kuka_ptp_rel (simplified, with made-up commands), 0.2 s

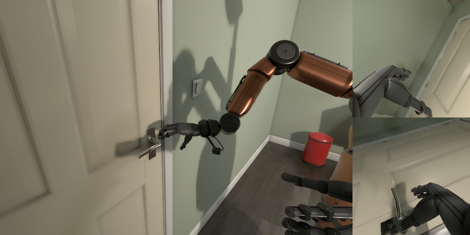R joints 24 53 17 97 4 -49 -55, 679 -271 1065, 59 -31 -74, 80 12 59, 81, tips 13 -11 103, 17 89 104, 3 90 105, -10 90 102. L joints -8 33 -8 136 5 -81 62, 544 146 1217, 85 -52 -10, -53 -83 -18, 81, tips 13 10 103, 18 -89 104, 3 -89 105, -11 -90 102. Torso joints 246. Camera 716 322 1404, -8 -92 -38, -100 9 1

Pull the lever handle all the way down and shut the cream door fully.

R: PTP_REL {A1 0.26, A2 -0.88, A3 -0.01, A4 1.89, A5 -0.18, A6 -0.99, A7 0.33}
L: PTP_REL {A1 -0.01, A2 -0.02, A3 0.00, A4 0.06, A5 0.01, A6 -0.05, A7 0.00}
